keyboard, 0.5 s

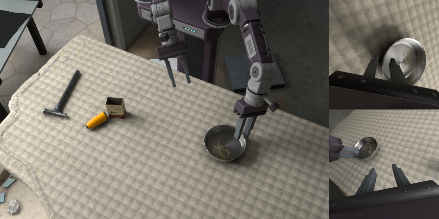R 20 994 854, 23 72 -65, -97 15 -18, 44. L 239 1114 695, -19 92 -34, -88 -32 -36, 30. Camera 1229, -3 81 59, 100 4 0

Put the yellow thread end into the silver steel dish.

R> w1 L> d22 r73 w38 z14
